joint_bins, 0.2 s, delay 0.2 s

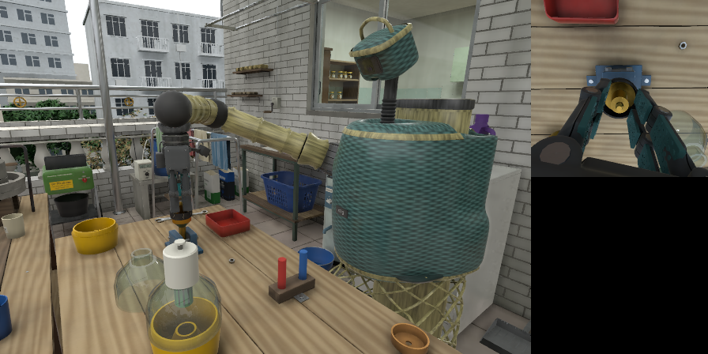R joints 113 29 85 100 111 92 -106, 700 0 134, -1 1 -100, 7 100 1, 34. Torso joints 426. Camera 776 768 390, -36 -90 -25, -93 37 0

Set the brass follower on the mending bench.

128 128 128 128 128 128 128 1 128
